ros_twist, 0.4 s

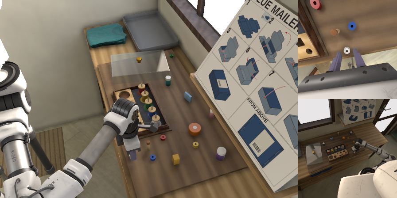R 603 -28 47, 1 0 -100, 32 -95 0, 36. Base. Camera 700 -580 877, -3 70 -71, 100 2 -3

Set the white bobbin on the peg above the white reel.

twist: {linear: {x: 0.004, y: 0.004, z: -0.044}, angular: {x: -0.01, y: 0.02, z: 0.00}}
gripper: {position: 0.036}
cmd_vel: {linear: {x: 0.000, y: 0.000}, angular: {z: 0.000}}
